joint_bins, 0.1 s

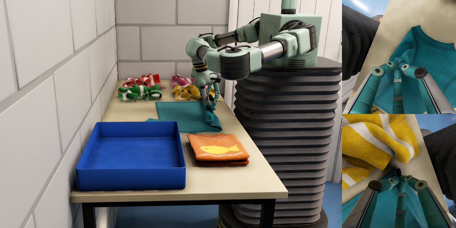R joints 69 40 -79 122 -135 121 100, 353 -163 52, -21 -1 -98, -48 87 10, 0, tips 0 -8 147, 8 3 147, 1 7 143. L joints 78 37 -83 116 -125 119 101, 373 147 88, -26 -1 -97, 46 88 -13, 0, tips 0 7 148, 9 -4 148, -4 -6 146. Torso joints 322. Base. Camera 619 1540 506, -6 -95 -31, -100 6 1

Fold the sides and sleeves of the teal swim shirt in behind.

129 126 127 122 129 130 126 84 128 128 128 128 128 128 128 128 128 127 125 125 119 128 128 125 96 128 128 128 128 128 128 128 128 128 128 128 128 128
